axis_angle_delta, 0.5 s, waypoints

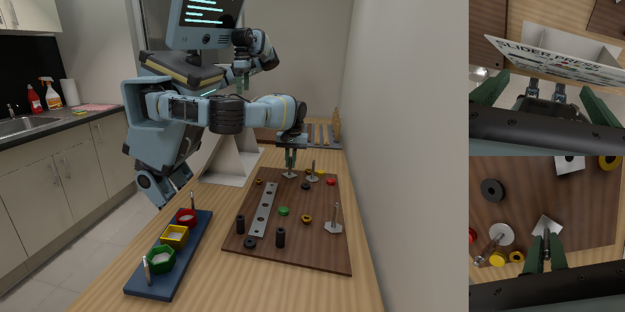R 525 -120 64, 0 0 -100, -100 -1 0, 11. L 289 76 312, 0 0 -100, 0 -100 0, 110. Base. Camera 583 -1018 478, -28 88 -39, 96 29 -3

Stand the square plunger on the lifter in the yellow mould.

right position: -3.5 -6.3 3.9; rotation: -0.01 -0.84 0.54 1.0; gripper: 0.7
left position: 0.0 0.0 0.1; rotation: 0.53 0.68 0.51 0.1
base: 0.0 0.0 0.0
